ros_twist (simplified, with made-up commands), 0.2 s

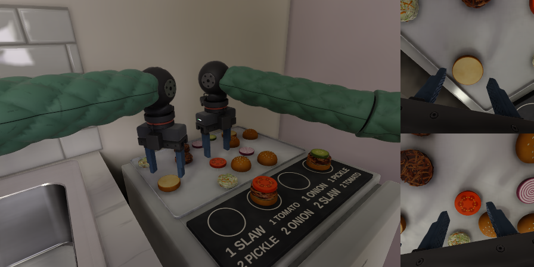R 809 -80 55, 0 0 -100, 18 -98 0, 63. L 772 87 55, 0 0 -100, -70 -71 0, 70. Base. Camera 304 190 337, 85 -37 -37, -41 -91 -5

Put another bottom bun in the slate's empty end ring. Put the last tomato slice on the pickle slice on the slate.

right_twist: {linear: {x: 0.001, y: -0.003, z: -0.057}, angular: {x: 0.00, y: 0.00, z: 0.00}}
right_gripper: {position: 0.063}
left_twist: {linear: {x: 0.001, y: -0.003, z: -0.057}, angular: {x: 0.00, y: 0.00, z: 0.00}}
left_gripper: {position: 0.070}
cmd_vel: {linear: {x: 0.000, y: 0.000}, angular: {z: 0.00}}
